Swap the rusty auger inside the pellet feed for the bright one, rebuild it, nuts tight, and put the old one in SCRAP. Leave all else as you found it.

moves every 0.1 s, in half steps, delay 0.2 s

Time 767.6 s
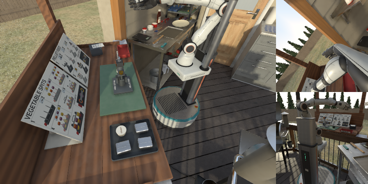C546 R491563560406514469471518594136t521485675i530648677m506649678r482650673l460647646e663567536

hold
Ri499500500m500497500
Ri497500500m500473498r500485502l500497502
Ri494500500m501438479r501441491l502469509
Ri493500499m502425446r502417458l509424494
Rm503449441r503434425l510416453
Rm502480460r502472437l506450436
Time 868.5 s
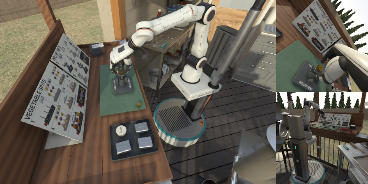C546 R474629423496597526402501480026t521533677i522599678m509562605r486557593l470556584e599558469

R527498438
R487504451
R462502495i501491499
R464498520
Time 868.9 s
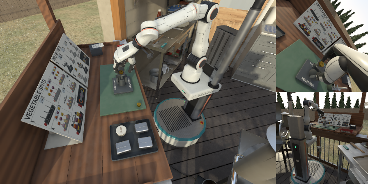C546 R479629418494597526402500480028t521533677i521603678m509562605r486557593l470556584e601557469

Ri500499500
hold
hold
hold
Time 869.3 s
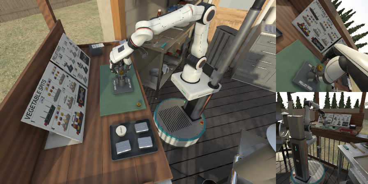C546 R474629420495597525402500480027t521533677i522600678m509562605r486557593l470556584e598558468

R520498533
R537498550
R537496500
R520498439
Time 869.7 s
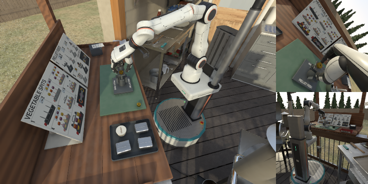C546 R479629426494597525402499480027t521533677i522600678m509562605r486557593l470555584e603557472

R477502451
R452502501i501491499
R480498551i500497500
R531496555i500499500
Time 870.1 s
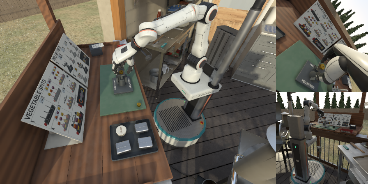C546 R475629420495596526402500480027t521533677i521600678m509562605r486557593l470556584e598558468

R548494499
R527498438
R477502451i501497499
R449502504i502491499
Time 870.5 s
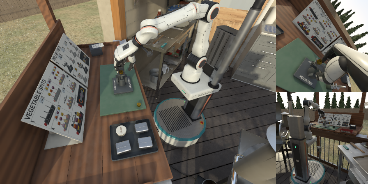C546 R480629418494597525402499480029t521533677i521605679m509562605r486557593l470556584e603557471

R480498551
R532498554i500499500
R548494499i499500500
R527498438
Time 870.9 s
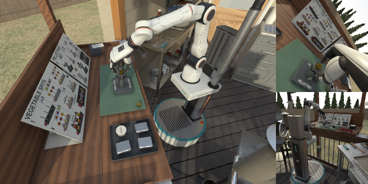C546 R477629426495597525402500480026t521533677i522600678m509562605r486557593l470556584e603557471

R479502450
R449502501i502491499
R477500550
R531498555i500499500
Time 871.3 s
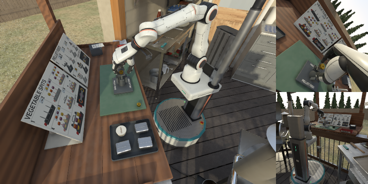C546 R475629420495596526402500480027t521533677i521601678m509562605r486557593l470556584e599558468

R548494499
R527496438
R476502450
R449502501i502490499
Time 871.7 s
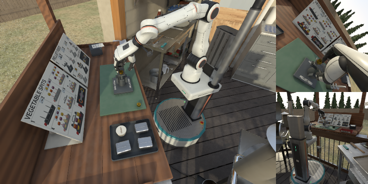C546 R480628419494597525402499480030t521533677i520606679m509562605r486557593l470556584e603557471

R480500551i500497499
R531498555i500499500
R547494497
R527498438
